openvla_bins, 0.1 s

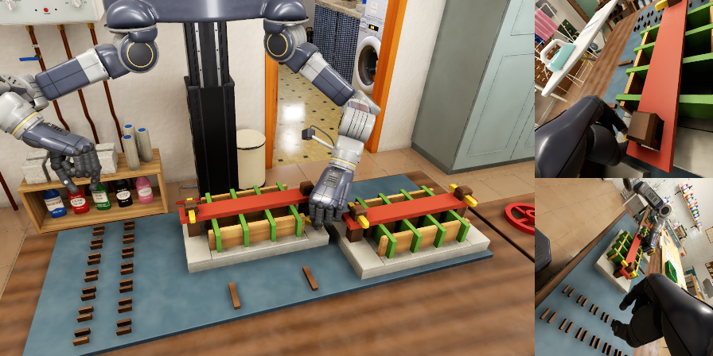R -372 16 717, 8 94 34, 97 -16 19, 9, tips 15 30 124, 15 64 126, 6 44 74, -10 40 66, -21 40 59. L 120 104 823, -1 83 55, 53 -46 71, 1, tips 15 -35 124, 16 -56 126, 6 -44 71, -10 -40 63, -21 -39 57. Base. Camera 596, 1 -83 -55

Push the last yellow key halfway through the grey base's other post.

128 128 128 128 128 128 25 128 128 128 128 128 128 128 128 128 128 128 128 128 128 128 128 128 128 128 128 128 1 128 128 128 128 128 128 128 128 128 128 128 128 128 128 128 128 128 128
